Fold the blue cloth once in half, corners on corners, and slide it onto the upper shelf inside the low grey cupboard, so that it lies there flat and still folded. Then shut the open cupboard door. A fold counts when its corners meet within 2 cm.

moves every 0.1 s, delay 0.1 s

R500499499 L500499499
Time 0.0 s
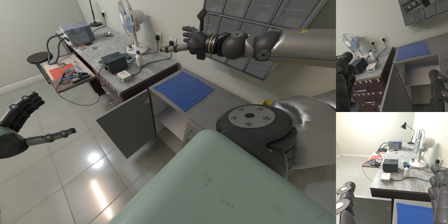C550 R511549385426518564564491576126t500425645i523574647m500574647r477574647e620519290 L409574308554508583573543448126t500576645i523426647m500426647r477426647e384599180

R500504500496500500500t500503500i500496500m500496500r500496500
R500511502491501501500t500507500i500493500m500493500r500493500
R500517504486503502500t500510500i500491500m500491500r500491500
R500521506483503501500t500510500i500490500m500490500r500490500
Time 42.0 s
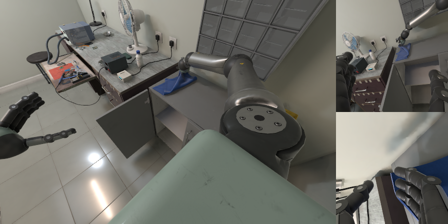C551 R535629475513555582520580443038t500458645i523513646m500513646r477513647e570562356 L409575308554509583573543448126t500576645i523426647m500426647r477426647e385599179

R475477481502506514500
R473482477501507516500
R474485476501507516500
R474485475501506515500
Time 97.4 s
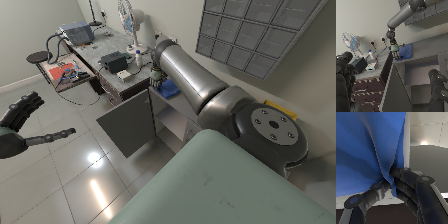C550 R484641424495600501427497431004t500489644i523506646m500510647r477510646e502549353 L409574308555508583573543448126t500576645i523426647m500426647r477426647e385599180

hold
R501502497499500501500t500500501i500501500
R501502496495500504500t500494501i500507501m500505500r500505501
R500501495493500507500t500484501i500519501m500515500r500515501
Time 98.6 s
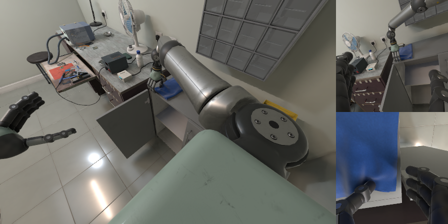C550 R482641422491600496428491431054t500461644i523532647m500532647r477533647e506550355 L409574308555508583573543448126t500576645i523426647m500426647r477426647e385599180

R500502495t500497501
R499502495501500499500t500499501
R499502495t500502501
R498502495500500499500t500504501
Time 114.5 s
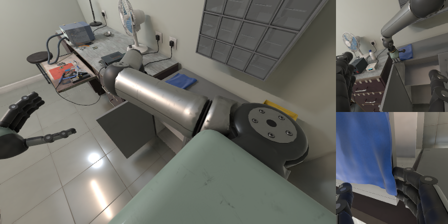C550 R477641417529591530434542438068t500423644i523510647m500509647r477510647e469553323 L409574308555508583574543448126t500576645i523426647m500426647r477426647e385599180

Rt500528507
Rt500528504
Rt500528502
Rt500528499
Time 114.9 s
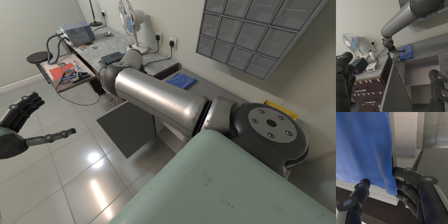C550 R478641417529591530434542438037t500454653i523510647m500509647r477510647e469553323 L409574308555508583574543448126t500576645i523426647m500426647r477426647e385599180

Rt500527497
Rt500521496
Rt500516495
Rt500512494
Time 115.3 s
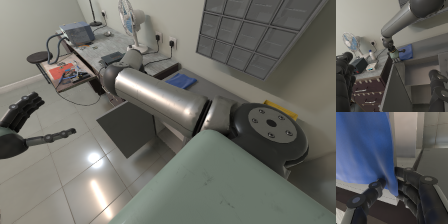C550 R478641417529591530434542438009t500483650i523510647m500509647r477510647e469553323 L409574308555508583574543448126t500576645i523426647m500426647r477426647e385599180

Rt500510494
Rt500510494
Rt500508495
hold
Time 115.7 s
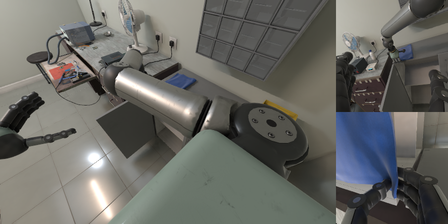C550 R478641417529591530434542438001t500492645i523510647m500511647r477510647e469553323 L409574308555508583574543448126t500576645i523426647m500426647r477426647e385599180

hold
R502496500495500506500
R502493501489500511500
R504493503487500514500
R506495504488499515500
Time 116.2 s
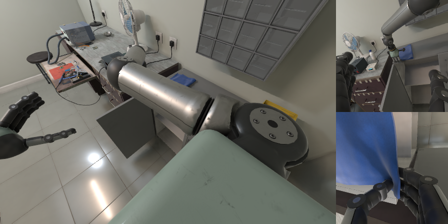C550 R478640417522595523431532435001t500493644i523510647m500512647r477510647e473549329 L410575308555508583574543448126t500576645i523426647m500426647r477426647e386599180

R507497506489499513500
R508498508491500511500
R510499509494500508500
R511499509497500504500
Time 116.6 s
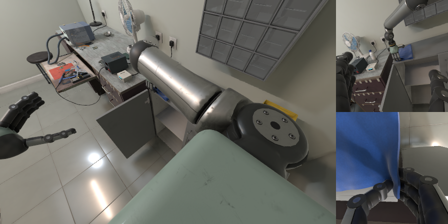C550 R479639420504600508427508432001t500494644i523510647m500512648r477510647e487545343 L409574308554508583574543448126t500576645i523426647m500426647r477426647e385599180

R511500509
R509500507
R507499504
hold
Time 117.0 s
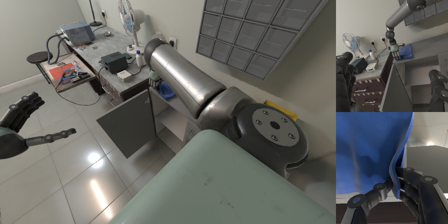C550 R484639424500600505427504431001t500494644i523510647m500512648r477510647e496547349 L409574308555508583573543448126t500576645i523426647m500426647r477426647e385599180

hold
hold
hold
hold
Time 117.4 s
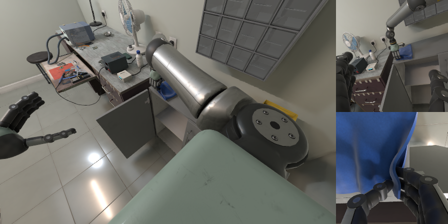C550 R484639424500600505427504431001t500494644i523510647m500512648r477510647e496547349 L409574308555508583573543448126t500576645i523426647m500426647r477426647e385599180

R500500498
hold
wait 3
R501495498497500503500
R501492497494500506500
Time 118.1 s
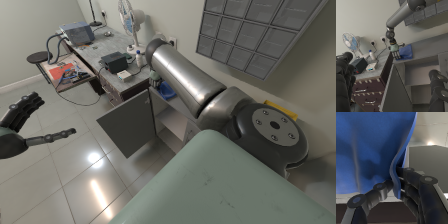C550 R484639424500600505427504431001t500494644i523510647m500512648r477510647e496547349 L409574308555508583573543448126t500576645i523426647m500426647r477426647e385599180

R502492499495500505500
R502495499498500503500
hold
R500498497
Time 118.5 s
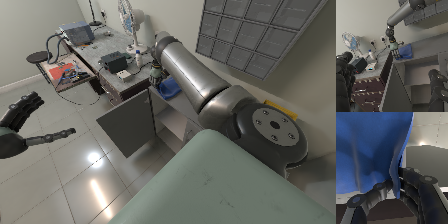C551 R484637424494600499427495432001t500494644i523510647m500512648r477510647e504547353 L409574308554509583573543448126t500576645i523426647m500426647r477426647e385599179

hold
hold
hold
hold
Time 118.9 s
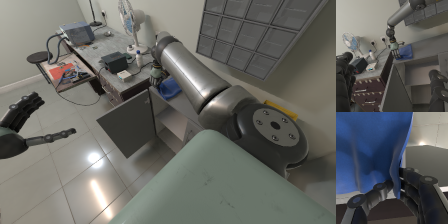C550 R484636424494600499427495432001t500494644i523510647m500512648r477510647e504547353 L409574308555508583573543448126t500576645i523426647m500426647r477426647e385599180

hold
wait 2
R502495498501499499500
R503490499503500498500
R503490500503500498500
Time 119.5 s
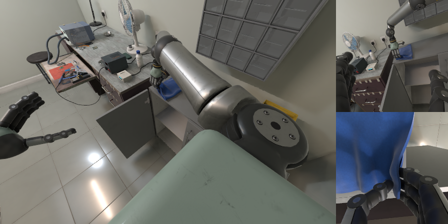C551 R484635424495600500428496431001t500494644i523510647m500512648r477510647e503546353 L409574308555509583573543448126t500576645i523426647m500426647r477426647e385599179

R503492500502500498500
R502497499501500499500
R501499499
hold
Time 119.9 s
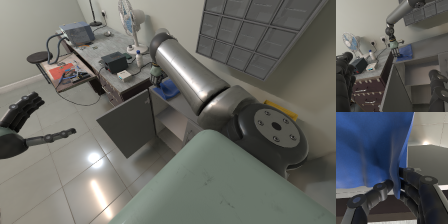C550 R485633425497600503427499431001t500494644i523510647m500512648r477510647e500543351 L409574308555508583573543448126t500576645i523426647m500426647r477426647e385599180

hold
R499504496
R497510494
R497513494499500499500
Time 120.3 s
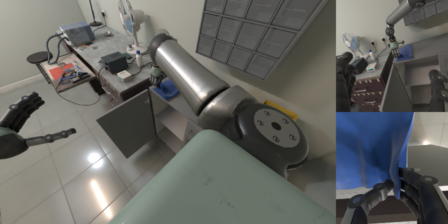C550 R484635424497600503427499431001t500494644i523510647m500512648r477510647e499544351 L409574308555508583573543448126t500576645i523426647m500426647r477426647e385599180

R499511497
R503508500499500500500
R505506502499500501500
R507503504499500502500
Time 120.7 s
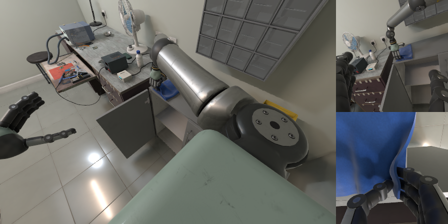C550 R484639424497600501427499431001t500494644i523510647m500512648r477510647e501547352 L409574308555508583573543448126t500576645i523426647m500426647r477426647e385599180

R507501504
R506499503500500501500
hold
hold
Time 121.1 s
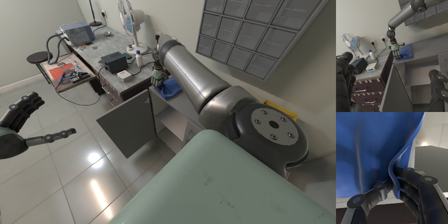C551 R486640426496600500427497431001t500494644i523510647m500512648r477510647e507550355 L409574308554508583573543448126t500576645i523426647m500426647r477426647e385599179

hold
R501498497502500500500
R501495497503500499500
R503494500503500499500
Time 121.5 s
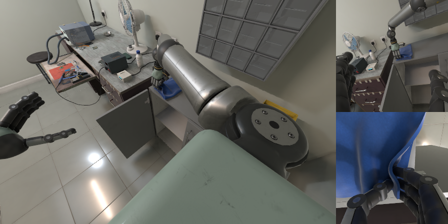C551 R486639426496600502427499431001t500494644i523510647m500512648r477510647e503548353 L409574308555508583573543448126t500576645i523426647m500426647r477426647e385599179

R507496504503500499500
R509499506502500499500
R508499505501500499500
R506499502
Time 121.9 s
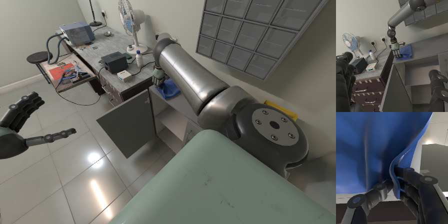C551 R489639429498600505427502431001t500494644i523510647m500512648r477510647e503548353 L409574308555508583573543448126t500576645i523426647m500426647r477426647e385599180

R502499500
hold
hold
Ri500506499
hold
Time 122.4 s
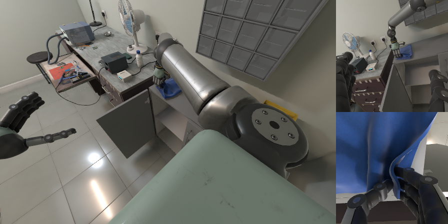C550 R489639429498600505427502431001t500494644i523510647m500512648r477510647e505548354 L409574308555508583573543448126t500576645i523426647m500426647r477426647e385599180

Ri500507500
Ri500509501
hold
Ri500505500
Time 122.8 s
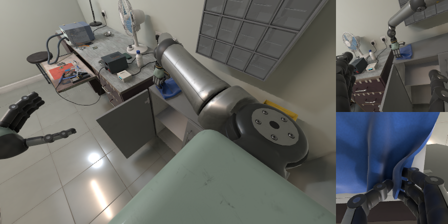C550 R489639429498600505427502431001t500494644i523518646m500512648r477510647e504548354 L409574308555508583573543448126t500576645i523426647m500426647r477426647e385599180

hold
hold
hold
R501500496505500505500
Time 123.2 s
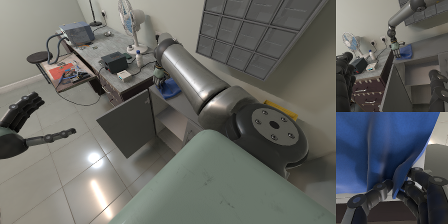C550 R489639429498600505427502431001t500494644i523522647m500512648r477510647e504548354 L409574308555508583573543448126t500576645i523426647m500426647r477426647e385599180

R502499496510500509500e459495477
R502496497513500510500 Le500500502
R503498497513500510500
R504499498513500511500
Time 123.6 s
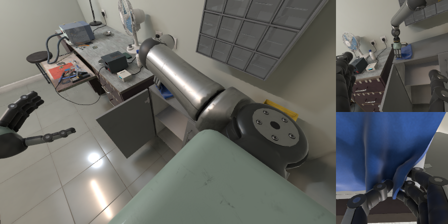C550 R490639428483596521427503432001t500494644i523523647m500512648r477510647e489545344 L409574308555508583573543448126t500576645i523426647m500426647r477426647e385599180

R504502498511500510500
R502500499507500506500
R501500499503500502500
hold
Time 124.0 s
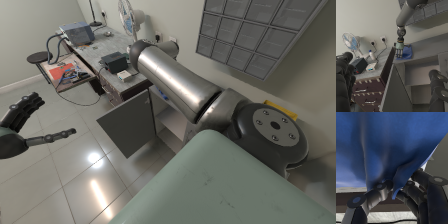C550 R490639428474591532427503432001t500494644i523523647m500512648r477510647e485545341 L409575308555508583573543448126t500576645i523426647m500426647r477426647e385600180

hold
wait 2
R500499500
hold
hold
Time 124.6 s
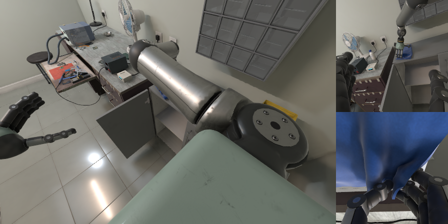C550 R490639428474591532427503432001t500494644i523523647m500512648r477510647e485545341 L409575308555508583573543448126t500576645i523426647m500426647r477426647e385599180

hold
R501500499501500502500
R501501498504500504500
R502501498504500504500
R501501498
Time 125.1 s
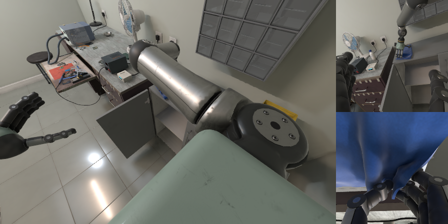C550 R490640428472590534427503432001t500494644i523523646m500512648r477510647e485545341 L409575308555508583573543448126t500576645i523426647m500426647r477426647e385599180

hold
hold
hold
Ri500512502
hold
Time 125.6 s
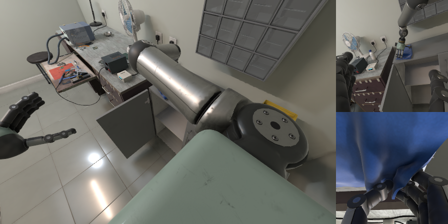C550 R490640428470589535427502432001t500494644i523523646m500512648r477510647e484545341 L409575308555508583573543448126t500576645i523426647m500426647r477426647e385600180

Ri500512502
Ri500512501
Ri500512501
Ri500511500
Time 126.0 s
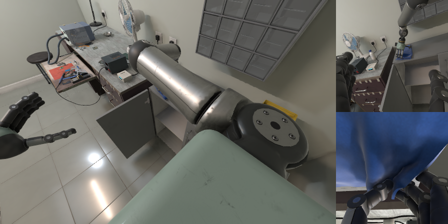C550 R490639428470589535427502432001t500494644i523531647m500512648r477510647e484545341 L409575308555508583573543448126t500576645i523426647m500426647r477426647e385600180

Ri500511500
Ri500510500
hold
hold
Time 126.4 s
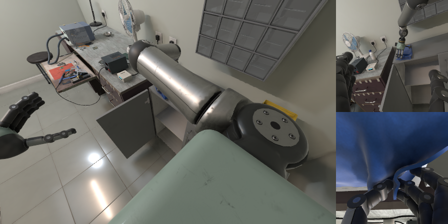C550 R490640428470589535427502432001t500494644i523539646m500512648r477510647e485545341 L409575308555508583573543448126t500576645i523426647m500426647r477426647e385600180

hold
hold
R500499498504501497500
R500498498506501494500
R499498497505501495500
